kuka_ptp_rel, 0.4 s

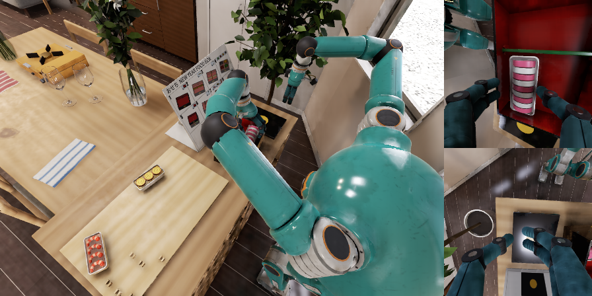R joints 116 101 -77 119 107 -90 -59, 429 -338 144, -1 0 -100, -24 97 0, 13, tips 0 -16 145, 12 15 147, -12 15 147. L joints 135 26 -99 70 -44 80 76, 454 -95 105, -35 -9 -93, 91 22 -36, 60, tips 0 39 146, 12 -38 147, -12 -38 147. Torso joints 366. Base. Camera 184 463 777, 36 -49 -79, -77 -64 4

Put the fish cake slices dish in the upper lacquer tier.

R: GRIP(13.1)
L: PTP_REL {A1 0.20, A2 0.26, A3 0.06, A4 1.24, A5 -0.02, A6 -0.61, A7 0.77}
L: GRIP(58.9)
L: SET_thumb({thumb_x 0.0, thumb_y -1.1, thumb_z -0.6})
